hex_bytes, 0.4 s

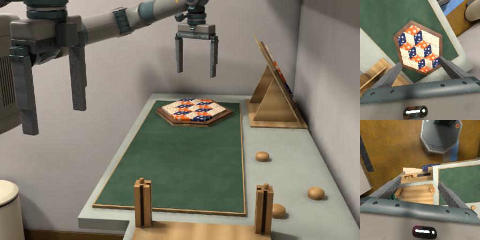R -216 236 724, 0 100 0, 37 0 93, 128. L 56 335 1520, 0 100 0, -82 0 58, 128. Base. Camera 500, 0 32 95, 100 0 0

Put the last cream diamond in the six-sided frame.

8008008008008008000008088097FF80080080F000800800800
